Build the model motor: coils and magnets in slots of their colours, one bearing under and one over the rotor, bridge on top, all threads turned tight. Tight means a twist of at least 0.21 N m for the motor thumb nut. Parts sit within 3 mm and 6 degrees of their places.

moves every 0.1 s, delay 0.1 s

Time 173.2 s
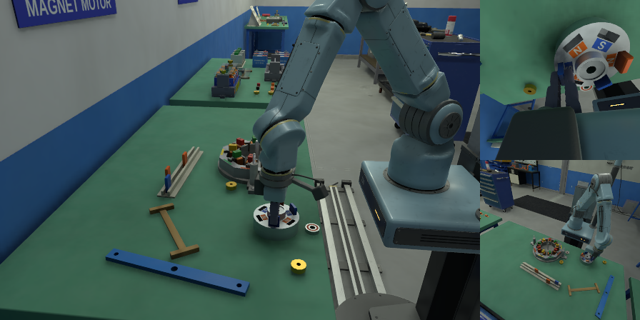C525 R518614412500600500521500598007e557497441

R500505501
hold
hold
R500500500
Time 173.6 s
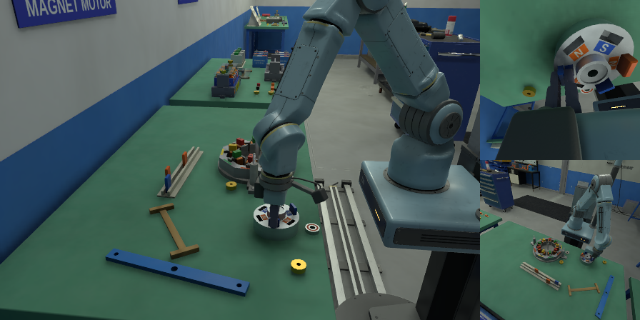C525 R518616412500600500521500598007e556498441

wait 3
R500500500500500500510
R500500500500500500505
hold
hold
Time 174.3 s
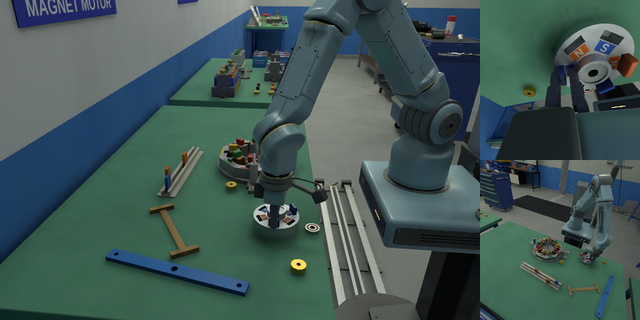C525 R518616412500600500521500598012e556498441

hold
R500497500
R500492499
R499485500
